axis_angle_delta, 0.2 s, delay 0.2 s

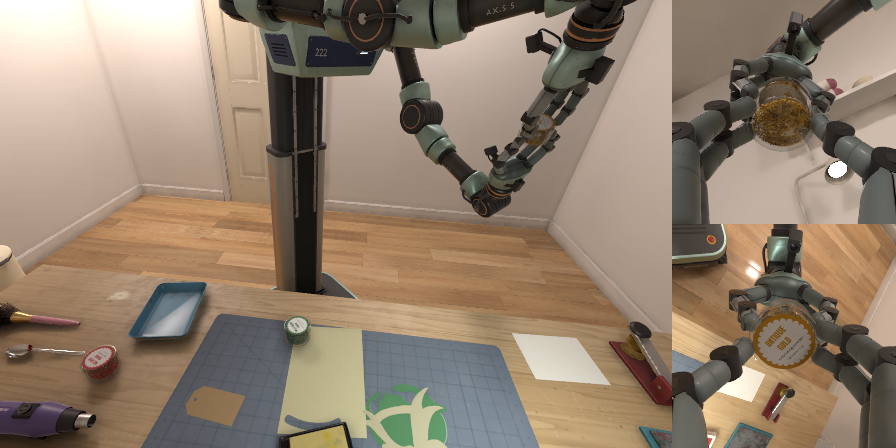R 618 61 428, -24 44 -87, 16 90 41, 46, tips 0 -32 145, 12 33 146, -12 30 146. L 603 77 396, 33 -45 83, -37 -87 -33, 42, tips 0 29 145, 12 -29 146, -12 -30 147. Camera 828 -587 542, -66 55 -51, 62 78 4

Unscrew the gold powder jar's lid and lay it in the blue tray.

right position: 0.0 0.2 0.3; rotation: 0.23 -0.44 0.87 50.8; gripper: 3.1; thumb: 0.0 3.2 -1.1; index: 0.0 -2.8 -0.8; middle: 0.0 -2.4 -0.8
left position: -0.1 -0.1 -0.1; rotation: 0.88 -0.19 -0.43 0.3; gripper: 2.7; thumb: 0.0 -3.2 -1.3; index: 0.0 2.5 -0.8; middle: 0.0 2.6 -0.8
